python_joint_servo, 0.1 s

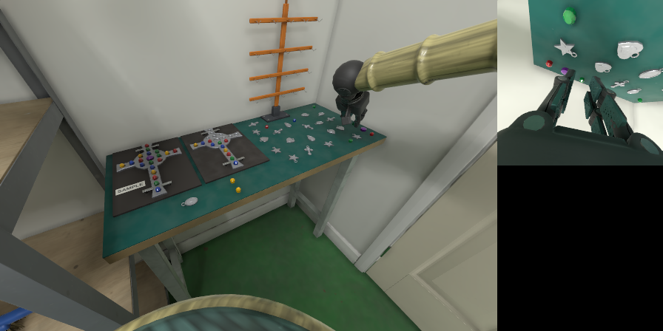R joints 134 10 51 94 86 62 -83, 874 44 60, 67 -18 -72, 27 96 1, 28. Torso joints 261. Camera 123 44 369, 66 39 -64, 51 -86 0
arm.servo_j([2.331, 0.172, 0.891, 1.638, 1.503, 1.077, -1.446])
arm.gripper.move(0.028)
torso.move(0.261)

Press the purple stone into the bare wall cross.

arm.servo_j([2.317, 0.174, 0.849, 1.611, 1.465, 1.082, -1.403])
